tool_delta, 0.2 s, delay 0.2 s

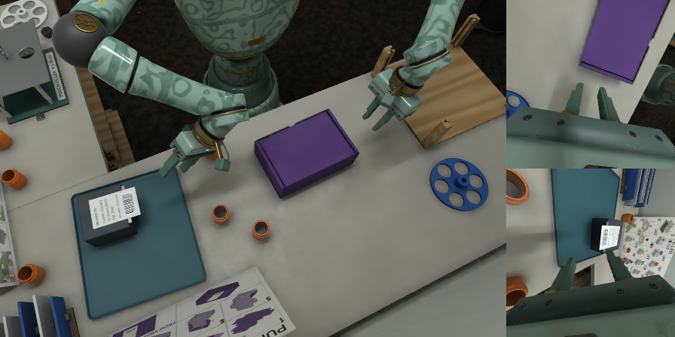R -178 758 329, -63 70 -33, -52 -70 -49, 57. L 306 752 461, -23 96 -12, -56 -3 83, 28. Camera 907, 1 92 40, 100 -1 0

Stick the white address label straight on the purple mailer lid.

R502537574483486531500 L502507496500496514500
